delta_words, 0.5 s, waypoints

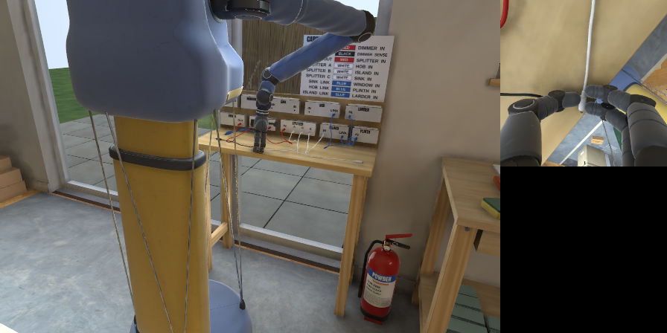R 42 523 1533, -11 99 -2, 7 -1 -100, 6, tips 0 -16 159, 15 11 160, -15 13 161. Camera 1377, 1 37 93, 100 -1 0

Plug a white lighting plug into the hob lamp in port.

R down 2 tipaway 0 close 3t500502498i500495499m500499499
